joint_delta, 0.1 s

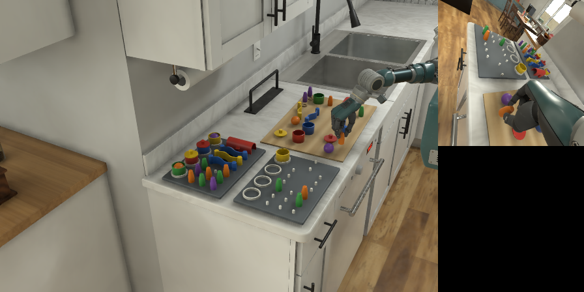R joints 48 73 -54 131 75 -57 5, 414 -151 78, 1 0 -100, 64 77 1, 5, tips 15 33 124, 16 61 125, 6 44 69, -10 40 61, -21 40 55. Torso joints 736. Base. Camera -31 1332 955, 48 -71 -52, -84 -53 -5

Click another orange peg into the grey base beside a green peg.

R546389494508441408596495t501510497i502491497m500500498r500501497l500501498 B500500500
